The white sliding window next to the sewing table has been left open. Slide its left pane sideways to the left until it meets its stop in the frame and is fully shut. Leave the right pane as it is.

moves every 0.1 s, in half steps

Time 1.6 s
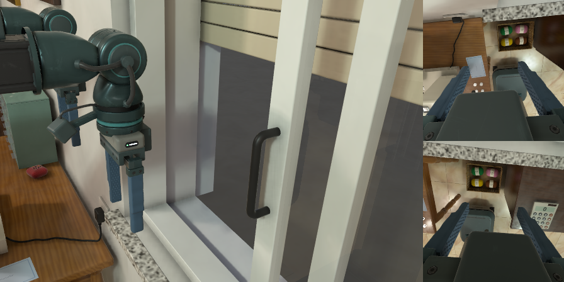C524 R473585364500600500555500417080e451522351 L425585436500600500556500417080e404522421

R499496499 L499496499
R504496496503500497500 L497496500
R517496491507500490496 L496496502
R531494485511500483500 L492496506
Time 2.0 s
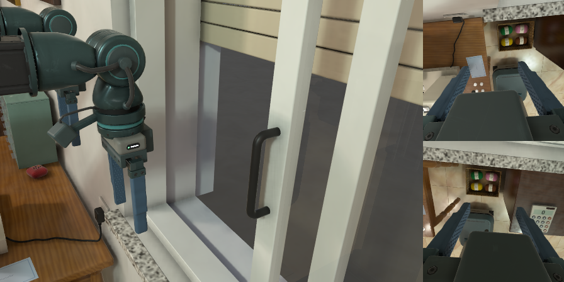C524 R476585363505600503555500417076e451522349 L424585437500600500556500417080e404522422

R542490479515500476496 L490496510
R549484475519500471500 L489496514
R550480473519500471496 L488496516
R550474473519500471500 L486496517
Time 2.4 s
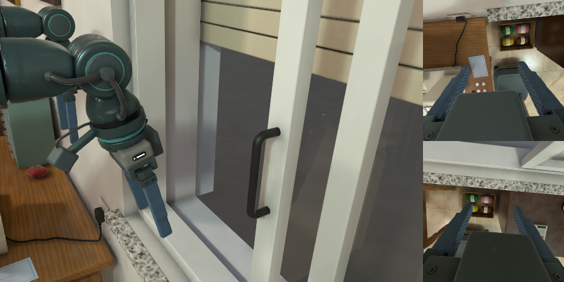C524 R487582358525596516555500417068e449522337 L422585440500600500556500417080e402522424

R549470475519500471496 L485496519
R546466472519500471500 L485496519
R545462471519500471496 L486496517
R543458469519500471500 L486496514
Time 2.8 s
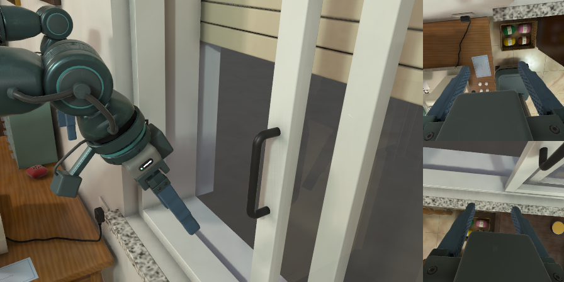C524 R497576352544585529556500417060e446522325 L419585444500600500556500417080e400522428

R540454469519500471496 L488496513
R539448468521500470500 L489496512
R537444467521500470500 L492496509
R532446467518500473500
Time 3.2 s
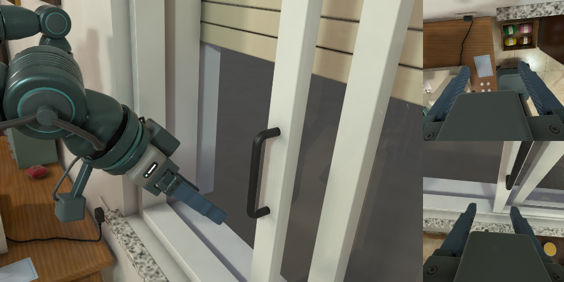C524 R506566345561569540556500417056e444522312 L418585446500600500556500417080e398522430

R525450468516500477500
R516460474512500481500
R512468481508500486500
R507478490505500491500
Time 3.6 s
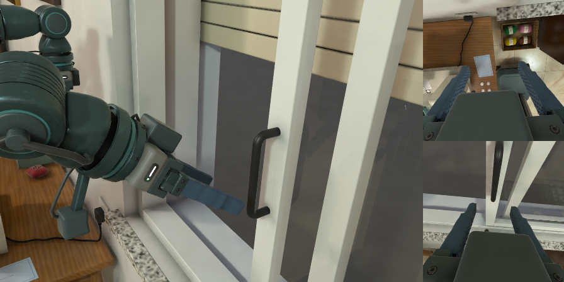C524 R510559340568558545556500417056e443522304 L418585446500600500556500417080e398522430

R501488496
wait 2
L497496500
hold
R496494499
hold
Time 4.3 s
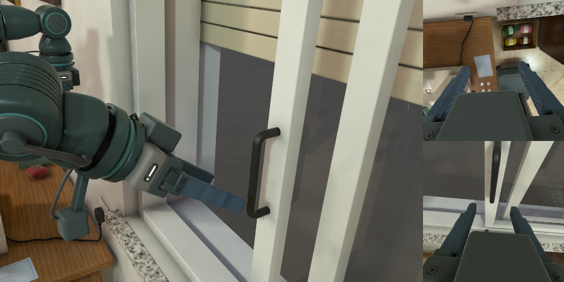C524 R510558340569556546556500417056e442522304 L418585446500600500556500417080e398522430

R496494499
R497496500500500500500
R497496500
hold
R503496503500500500490
R514498511
